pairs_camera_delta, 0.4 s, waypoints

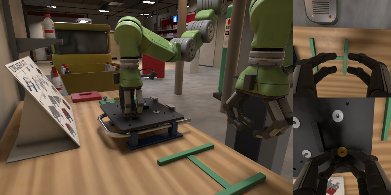R -54 50 616, 0 96 28, 37 26 -89, 19, tips 18 -16 146, 18 19 145, -18 5 145, -18 -4 145. L 239 79 414, 0 96 27, 47 24 -85, 24, tips 18 20 131, 18 -20 131, -18 -20 131, -18 20 130. Base. Camera 302, 0 -96 -28

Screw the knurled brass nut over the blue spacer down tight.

R: position x=-1 y=-2 z=+4 rotation rx=+0.0 ry=+16.3 rz=+4.6 grip=-15 thumb thumb_x=+1 thumb_y=+33 thumb_z=-20 index index_x=+0 index_y=-44 index_z=-29 middle middle_x=+0 middle_y=-41 middle_z=-34 ring ring_x=+0 ring_y=+40 ring_z=-34 | L: position x=+0 y=+0 z=+0 rotation rx=+0.0 ry=+0.5 rz=+0.1 grip=+1 thumb thumb_x=+0 thumb_y=+1 thumb_z=-1 index index_x=+0 index_y=+0 index_z=+0 middle middle_x=+0 middle_y=-1 middle_z=+0 ring ring_x=+0 ring_y=+1 ring_z=+0 | base forward=+0 left=+0 turn_left=+0.0
